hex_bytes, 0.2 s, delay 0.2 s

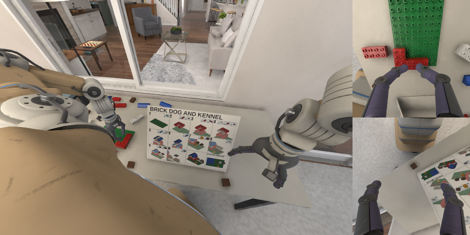R 249 395 134, 0 100 0, -74 0 67, 126, tips 0 -74 146, 0 74 147. L -313 568 370, 0 100 -1, 22 1 98, 15, tips 0 18 148, 0 -14 147. Base. Head 42 48. Camera 639, 0 75 67, 100 0 0

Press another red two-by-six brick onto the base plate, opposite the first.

8008008008008008000008008008008008008008528AE855800800800E86800800800800800800800800800800800
